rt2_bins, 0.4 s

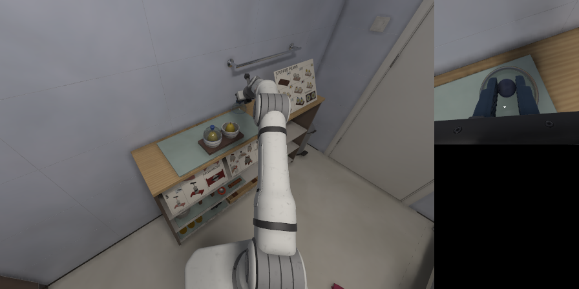R 902 -150 937, 66 14 -74, 20 -98 -1, 23. Camera 5 137 1472, 71 -11 -70, -16 -99 0

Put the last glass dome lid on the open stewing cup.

0 67 161 163 128 128 136 213
